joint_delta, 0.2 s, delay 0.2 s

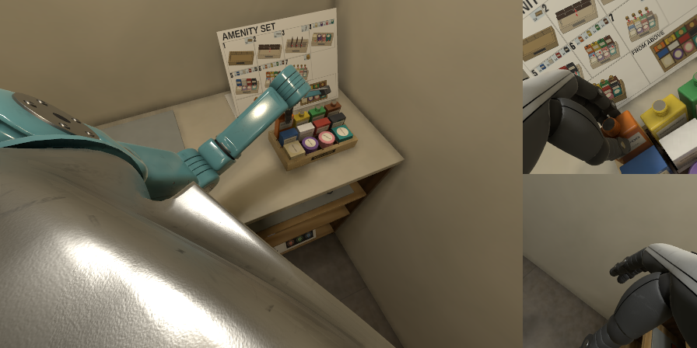R joints -44 -10 17 104 -3 -21 14, 138 -320 732, 0 0 -100, 88 -48 0, 96, tips 15 -12 123, 21 106 124, 4 106 125. L joints 25 15 -11 96 -13 -93 71, 530 326 970, 17 -10 -98, -47 -88 1, 22, tips 16 -28 124, 24 -65 125, 6 -65 125. Torso joints 427. Base. Head 40 58. Camera 86 44 1469, 40 34 -85, 65 -76 0

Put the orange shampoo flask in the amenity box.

Rt500500500 L493498499489497517506486t502480494i499509498m500511496 B500500500 E499500
